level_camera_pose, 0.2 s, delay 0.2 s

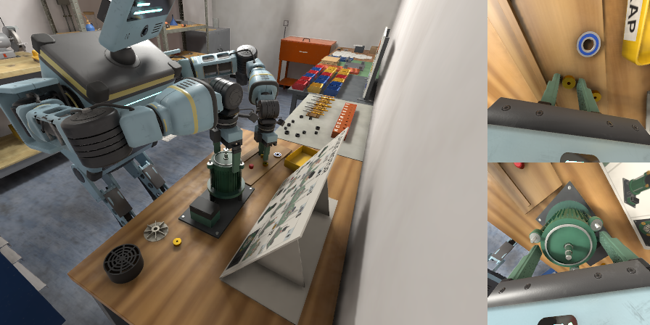R -40 420 604, 0 100 1, 54 1 -84, 106. L 105 557 838, -1 100 -1, 41 -1 -91, 32. Base. Camera 579, 2 58 81, 100 -4 0
R490605401500600501554501416106 L526639459499600499541499409032 B500500500

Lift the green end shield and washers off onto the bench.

L526637459
